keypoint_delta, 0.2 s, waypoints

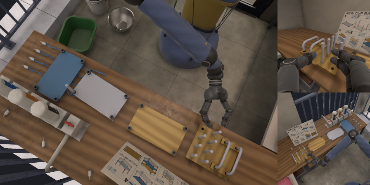R 372 1003 146, 3 30 -95, -100 0 -3, 44, tips 0 -34 176, 15 33 178, -15 32 178. Base. Camera 1112, 0 96 28, 100 0 0

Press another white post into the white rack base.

R503503499508493500499494498t500500500i500500500m500500500 B500500500
